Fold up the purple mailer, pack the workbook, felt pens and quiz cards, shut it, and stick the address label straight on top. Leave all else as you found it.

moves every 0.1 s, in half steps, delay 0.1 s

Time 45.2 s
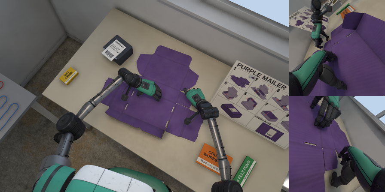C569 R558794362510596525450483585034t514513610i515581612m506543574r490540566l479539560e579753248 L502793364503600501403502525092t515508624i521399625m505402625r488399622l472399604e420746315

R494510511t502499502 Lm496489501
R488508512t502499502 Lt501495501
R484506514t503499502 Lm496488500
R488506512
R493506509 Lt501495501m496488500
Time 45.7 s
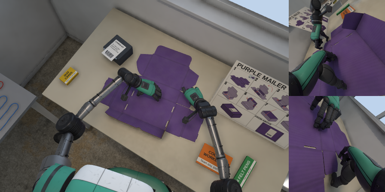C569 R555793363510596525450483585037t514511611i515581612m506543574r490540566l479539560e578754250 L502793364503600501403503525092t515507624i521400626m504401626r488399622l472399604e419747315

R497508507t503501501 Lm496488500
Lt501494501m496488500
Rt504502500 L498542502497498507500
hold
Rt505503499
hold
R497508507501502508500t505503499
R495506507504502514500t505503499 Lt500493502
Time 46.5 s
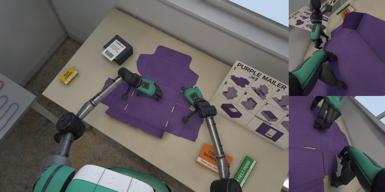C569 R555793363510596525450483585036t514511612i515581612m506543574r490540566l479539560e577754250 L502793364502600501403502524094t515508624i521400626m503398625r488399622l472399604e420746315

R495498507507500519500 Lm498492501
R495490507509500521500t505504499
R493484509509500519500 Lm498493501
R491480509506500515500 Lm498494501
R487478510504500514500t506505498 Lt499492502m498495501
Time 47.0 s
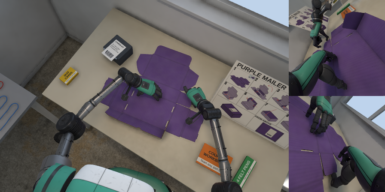C569 R555791363497595531453472584037t514510612i515581612m506543574r490540566l479539560e578755247 L502793364503600501403502524095t516508624i521400626m503396625r488399622l472399604e420746315

R486476512504502512500
R480476515 Lm499496501
R474474518t507506498 Lt499492501m499497501
R467474521501500504500
R470478518t506505499 Lt500491501m500498501
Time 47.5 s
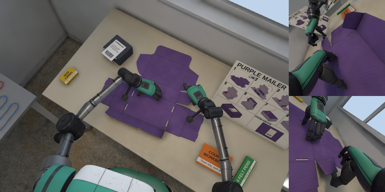C569 R553783364493594533455468583035t515513610i515581612m506543574r490540566l479539560e579754247 L502793364503600501403502524095t515508624i521400626m503397625r488399622l472399604e419747315

R499492506499498504500 Lt500491501
R533510491495496507500 Lm500500501
R550538483495494509500t504501501 Lt500490501m500501501
R544558484495492509500t500499501 Lm500502501
R521564495493490509500t496497501 Lt499490502m500503501
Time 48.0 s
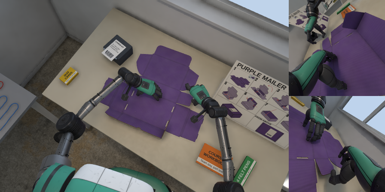C569 R556784362487594530453467582031t521517610i515581612m506543574r490540566l479539560e580753247 L502793364502600501403502524095t516507624i521400626m504395625r488399622l472399604e420746315

R503548504493490509500t495496501 Lm500504501
R495526509 Lm500504502
R499512506498498502500 Lt498489502m500505502
Rt499499500
Lm500506502
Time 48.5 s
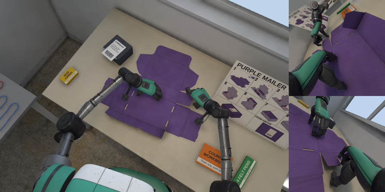C569 R557791361481594527450467580035t516513611i515581612m506543574r490540566l479539560e577755248 L502793364502600501403502524095t516508624i521400626m504396624r488399622l472399604e420746315

Lt498488502i500500499
Lm500507503
Lt498487503
R501508506 Lm500508503
Lt497486503m500508503
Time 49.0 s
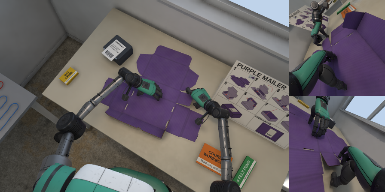C569 R557791361481595527450467580035t515512611i515581612m506543574r490540566l479539560e577755248 L502793364502600501403502523095t516508624i521400625m504397625r488399622l472399604e420746315

Li500500501m501509503
hold
Lt497486502m501510503
hold
R492504511498498502500 Lm500511503
R475502520497494505500 L494540501
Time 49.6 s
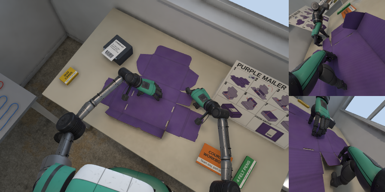C569 R557792362481595527450467580035t515512611i515581612m506543574r490540566l479539560e577755248 L502793364503600501403502523095t515508624i521400626m504397625r488399622l472399604e420746315

R459486526495494511500 L494538501m501512502
R459462526498496516500
R457448526502498516500 Lm501513502
R450450529506500511500e495492519
R436466533505498505500 Lm500513502
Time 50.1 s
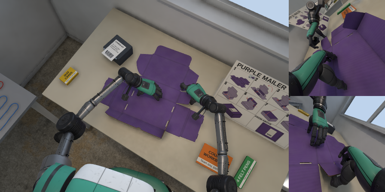C569 R548785366472593525451463579036t515512611i515581612m506543574r490540566l479539560e574755254 L502793364503600501403502523095t516508624i521400626m504397625r488399622l472399604e420746315

R430484536502496502500 Lt496485502m500514502
R428506537498494498500t500501500
R430526534495492497500 Lm501514501
R438546531491490495500 L496526501m501515501
R451562525489488492500 L498502500
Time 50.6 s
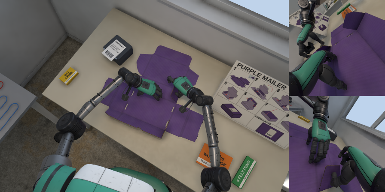C569 R531782373470592525448462576035t515512611i515581612m506543574r490540566l479539560e568754262 L502793364503600501403502523095t515508624i521400626m504397625r488399622l472399604e420746315

R472536516491490491500 L496488484
R500474502 L491482455m500511501
R520432487499496494500 L490490443t502506500m500497500
R529432476501490490500 L492512457t503511499m499489500
R529456474501482482500 L495532480t503511498m500488499
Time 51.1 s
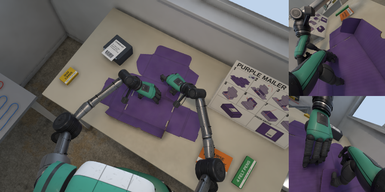C569 R526783376474595517440470574035t515513611i515581612m506543574r490540566l479539560e564751268 L501791358500600500403500524074t512495626i521400626m504412626r488399622l472399604e414748314

R529472476503478477500 L499542496
R527480476503476475500 L500542500t501503499m500494500
R528482472500476474500 L498540498t501502500m499492501
R529482474500476474500 Lm499490501
R529482476502476473500 Lm499489501
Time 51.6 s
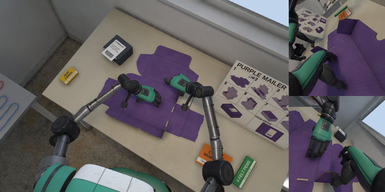C569 R534774368490598516423481561035t515513611i515581612m506543574r490540566l479539560e570746267 L501793355502600501403501524089t514507624i521400626m504407624r488399622l472399604e413750313

R527484476502476473500 Lm499487501
R529482476500476474500e523474493 Lm499486501
R524486482499482480500 Li500499499m499485500
R513494492499490490500 Lt501501499m499484500
R504502501 Lm499482500
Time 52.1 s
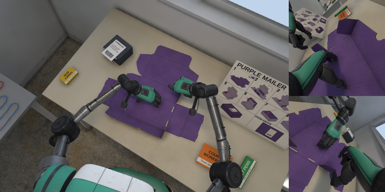C569 R541769361508598519411499545035t515513611i515581612m506543574r490540566l479539560e575740265 L501793355502600501403501524088t514506625i521400626m504406624r488399622l472399604e413750313

Lt502501499m499483501
hold
Lm499484501
Lt502501500
Rt500499501i500501502m500500501 Lm499486500
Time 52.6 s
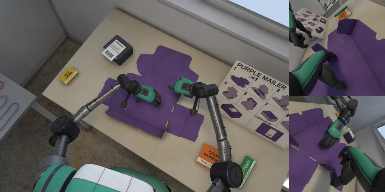C569 R541769360509598518410500544035t515513611i515581612m506543574r490540566l479539560e576740265 L501793355502600501403502524093t515506624i521399625m504398625r488399622l472399604e413750313

Rt501495507i501506508m499501512r500500503l500500501
R503504506500500500500t503487511i503515512m498511532r499501524l501498514
Rt501481511i504519510m498540547r496526550l499510538 Lm499490500
Rt498481505i505515504m498559537r496552551l495542546 Lt502501501
Rt501488502m500551518r498563529l491561529 Lm499491500
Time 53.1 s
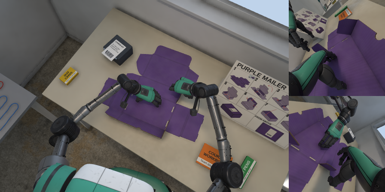C569 R541769360509598519410500544072t517497623i518601625m504565617r488550606l479540588e576740265 L501793355503600501403502524094t515507624i521399625m504396626r488399622l472399604e413750313

Rt500495500i502503500m500524502l494552506 Lm499492499
Rt500498500i501502500m500510500r501519498l498526495
Rm500504500r501507499l501509496 Lm499493500
Rl500506497 Lm499493500
R501506504t499506501i500495501m500496499r500495500l500496502 Lt502501500m499494500
